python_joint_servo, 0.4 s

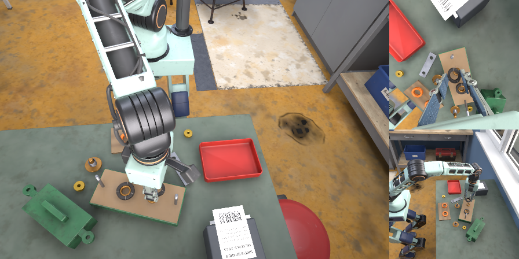R joints 28 40 46 77 -29 74 -52, 596 -2 105, 0 0 -100, 94 -34 0, 37. Torso joints 238. Base. Camera 798 15 660, -53 15 -84, 13 99 9
arm.servo_j([0.492, 0.705, 0.803, 1.349, -0.503, 1.294, -0.903])
arm.gripper.move(0.037)
torso.move(0.238)
base.move(0.000, 0.000, 0.000)

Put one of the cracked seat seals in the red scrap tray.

arm.servo_j([0.414, 0.631, 0.824, 1.396, -0.462, 1.312, -0.800])
arm.gripper.move(0.036)
